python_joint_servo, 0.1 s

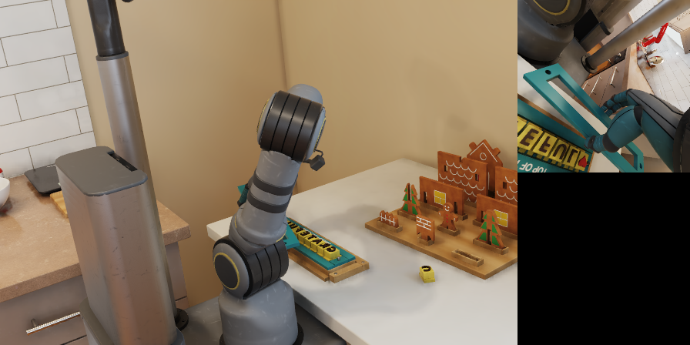R joints 78 28 123 127 12 77 -124, 202 197 84, 10 18 -98, -97 24 -6, 48, tips 13 9 104, 18 70 105, 4 70 105. Torso joints 446. Base. Camera -356 -877 618, 43 83 -35, 86 -49 -12
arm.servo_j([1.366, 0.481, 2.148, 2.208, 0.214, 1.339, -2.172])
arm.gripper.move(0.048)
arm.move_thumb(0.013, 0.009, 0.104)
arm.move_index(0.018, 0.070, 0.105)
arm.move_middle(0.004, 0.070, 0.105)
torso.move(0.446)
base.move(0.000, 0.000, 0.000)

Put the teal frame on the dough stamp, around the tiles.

arm.servo_j([1.124, 0.264, 1.706, 2.051, 0.138, 1.632, -2.483])
arm.gripper.move(0.033)
arm.move_thumb(0.016, 0.048, 0.092)
arm.move_index(0.017, 0.045, 0.100)
arm.move_middle(0.004, 0.056, 0.102)
